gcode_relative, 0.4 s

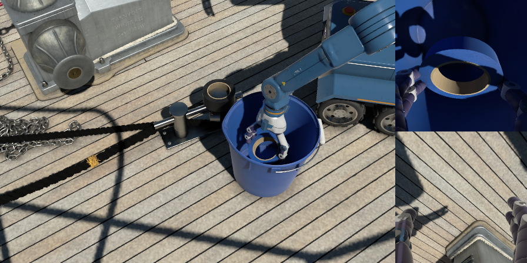R 659 -225 265, 0 0 -100, 0 100 0, 126, tips 0 -75 146, 12 74 147, -12 74 147. L 437 499 173, 1 22 -98, -85 51 10, 102, tips 0 59 146, 12 -60 147, -12 -60 147. Camera 456 1218 1243, 16 -56 -81, -97 -23 -3

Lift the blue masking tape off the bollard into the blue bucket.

T2 G91 G1 X-3.5 Y-0.5 Z-74.5 A0.1 B-2.1 C4.0 S87.1
